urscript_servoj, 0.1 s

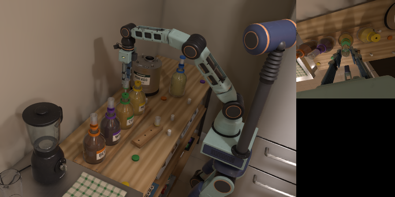R joints -18 37 -23 65 14 81 -8, 612 49 345, -1 1 -100, 8 -100 -1, 34. Torso joints 404. Base. Camera -106 1317 1219, 34 -75 -56, -88 -47 9
servoj([-0.3080, 0.6434, -0.4042, 1.1333, 0.2478, 1.4176, -0.1464])
rq_move(193)
set_torso([0.404])
set_base([0.000, 0.000, 0.0000])

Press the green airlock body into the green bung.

servoj([-0.3113, 0.6452, -0.4007, 1.1720, 0.2482, 1.3763, -0.1502])
rq_move(207)
